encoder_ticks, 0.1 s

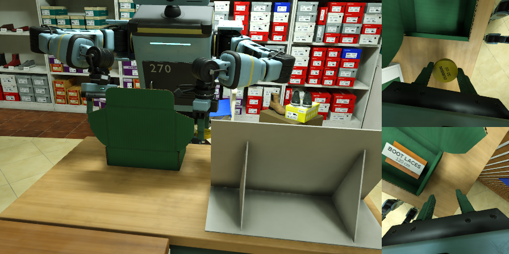R joints 117 44 -100 113 77 -78 27, 500 -188 121, 27 0 -96, 67 -71 19, 50. L joints 101 36 -81 97 83 -94 -39, 509 173 100, 0 1 -100, -99 16 0, 56. Torso joints 456. Base. Camera 1448 227 494, -92 -9 -37, -11 99 2
3378,2548,911,3338,2922,1163,2355,50,3199,2455,1122,3150,2987,975,1604,56,456,0,0,2048

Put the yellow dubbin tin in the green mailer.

3378,2549,912,3338,2923,1164,2354,50,3198,2343,1124,3079,2973,967,1694,50,456,0,0,2048
